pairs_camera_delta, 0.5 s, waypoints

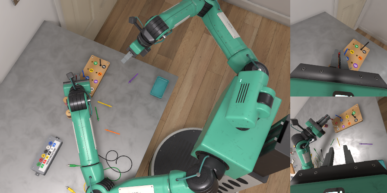R -78 -159 1374, -59 48 65, 43 -50 75, 28. L -309 -91 1484, -20 -55 81, 98 -14 15, 4. Camera 1457, 8 -38 -92

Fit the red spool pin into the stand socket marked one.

R: position x=+0 y=+1 z=-1 rotation rx=+0.3 ry=-0.3 rz=+0.2 | L: position x=+1 y=+2 z=+4 grip=-4
